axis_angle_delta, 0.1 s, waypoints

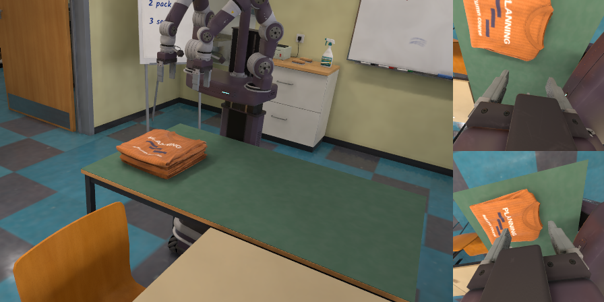R 289 -184 355, 0 0 -100, -99 -11 0, 80. L 275 17 359, 1 0 -100, -99 -11 -1, 80. Base. Camera 1642 1071 820, -77 -49 -41, -58 81 10

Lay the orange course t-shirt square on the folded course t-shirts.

right position: -1.0 -0.1 0.1; rotation: -0.17 0.98 -0.03 0.4
left position: -0.9 -0.2 0.0; rotation: 0.13 0.75 -0.65 0.1
base: 0.0 0.0 0.0
